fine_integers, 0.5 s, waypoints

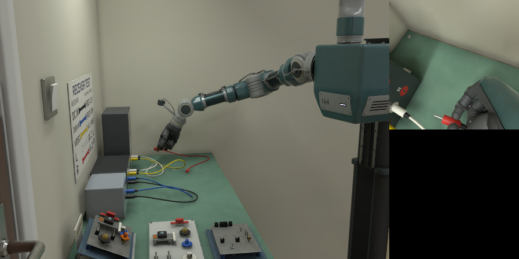R 473 -637 60, 60 38 -71, -4 -86 -50, 0, tips 18 36 106, 18 56 109, 6 45 62, -10 43 56, -23 43 51. Base. Camera 874 922 495, -34 -92 -21, -94 35 -1
47279,-63717,6021,-25112,2748,-8165,0,1777,3606,10611,1839,5612,10875,627,4494,6226,-1007,4300,5570,-2255,4253,5078,0,0,0

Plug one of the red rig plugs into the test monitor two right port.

52687,-65727,4719,-24166,5725,-8787,0,1959,4955,9897,2185,4225,9978,626,4575,6195,-1013,4308,5566,-2153,4167,5055,9,6,2
